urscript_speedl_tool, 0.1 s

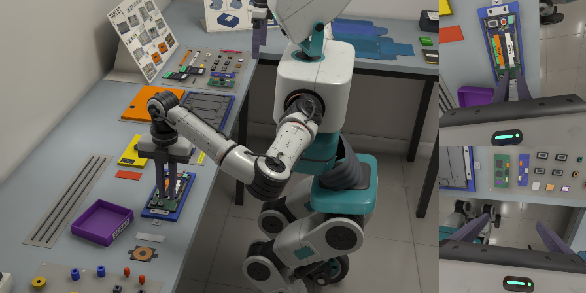R 162 762 1887, 0 100 0, 26 0 96, 128. L -123 853 1104, 0 100 -1, 98 0 -20, 17. Base. Camera 1726, 1 54 84, 100 -2 0

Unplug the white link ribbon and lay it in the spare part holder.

speedl(in_tool([0.000, 0.000, 0.000, 0.00, 0.00, 0.00]), a=5) # right
rq_move(0) # right
speedl(in_tool([0.015, 0.009, 0.069, 0.00, 0.00, 0.00]), a=5) # left
rq_move(221) # left
set_base([0.000, 0.000, 0.00])
